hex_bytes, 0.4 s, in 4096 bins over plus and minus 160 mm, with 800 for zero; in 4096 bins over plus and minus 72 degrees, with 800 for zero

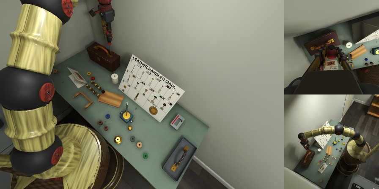R -157 580 766, 0 100 0, 60 0 -80, 31. Base. Camera 886, 10 87 49, 99 -12 0

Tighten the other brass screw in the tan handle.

7F57ED7FE8008012B0D67800800800
